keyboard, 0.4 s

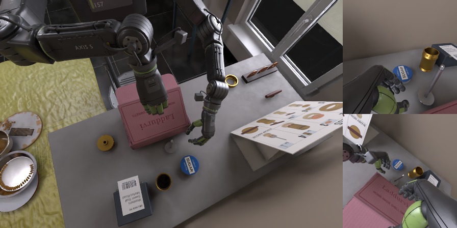R -28 463 258, -11 93 35, 39 36 -85, 75, tips 15 1 124, 21 92 126, 3 92 125, -12 93 121, -28 94 108. L 113 649 162, -57 79 -22, -38 -1 93, 19, tips 15 -26 124, 21 -59 126, 4 -62 125, -12 -63 122, -28 -67 109. Base. Camera 721, 5 92 38, 100 -5 0

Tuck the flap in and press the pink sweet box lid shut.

R> d7 w6 e2 j2 L> f1 x15 thumb 0 -6 0 index 0 5 0 middle 0 6 0 ring 0 8 0 little 0 8 0
